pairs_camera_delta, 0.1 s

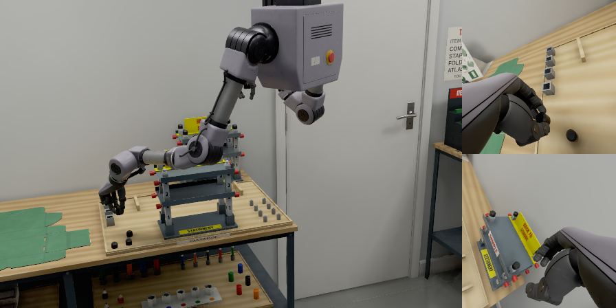R 68 -256 2364, 4 95 31, -76 -17 63, 38, tips 15 20 124, 23 73 125, 5 73 126, -11 40 66, -27 38 59. L -411 204 1960, 11 95 29, 71 13 -69, 14, tips 15 -30 124, 22 -60 125, 5 -59 125, -11 -40 60, -27 -38 55. Base. Camera 1738, -4 -95 -31

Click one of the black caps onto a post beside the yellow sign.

R: position x=+0 y=+0 z=+0 grip=+1 thumb thumb_x=+0 thumb_y=+0 thumb_z=+0 index index_x=+0 index_y=+0 index_z=+0 middle middle_x=+0 middle_y=+0 middle_z=+0 ring ring_x=+0 ring_y=+1 ring_z=-1 little little_x=+0 little_y=+0 little_z=+0 | L: position x=+20 y=-47 z=-1 rotation rx=+0.5 ry=+3.0 rz=-1.1 grip=-14 thumb thumb_x=+4 thumb_y=-36 thumb_z=-17 index index_x=-2 index_y=+21 index_z=-9 middle middle_x=+0 middle_y=+17 middle_z=-9 ring ring_x=+0 ring_y=-1 ring_z=-2 little little_x=+0 little_y=-1 little_z=-2 | base forward=+0 left=+0 turn_left=+0.0
